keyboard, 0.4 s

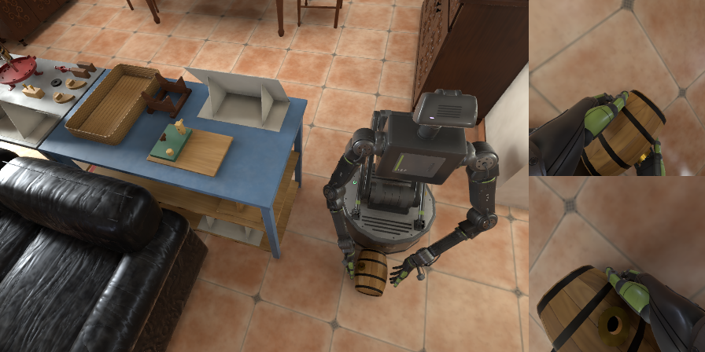R 370 1690 406, 81 45 -38, -52 85 -10, 23, tips 69 87 87, 31 121 115, 5 130 121, -20 122 115, -44 103 100. L 477 1611 374, -88 45 13, -38 -85 38, 24, tips 69 -87 87, 31 -122 114, 6 -130 121, -20 -122 116, -44 -103 100. Base. Camera 1791, -9 85 52, 99 10 0

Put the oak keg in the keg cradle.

R> d12 r5 s7 x1 L> a16 f4 w4 i1 x1
